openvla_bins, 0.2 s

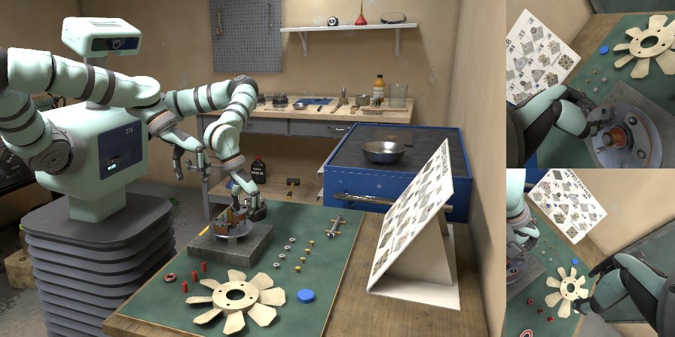R -133 18 917, 4 95 32, 93 8 -37, 31, tips 12 9 104, 13 69 105, 5 37 62. L -27 114 1098, -16 90 40, -89 -30 34, 16, tips 13 -26 104, 20 -54 105, 6 -55 105. Base. Camera 583, -4 -95 -32

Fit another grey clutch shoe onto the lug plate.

128 128 128 128 128 128 98 128 128 128 128 128 128 128 128 128 128 130 129 128 128 128 4 128 128 128 128 128 128 128 128 128 128 128 128
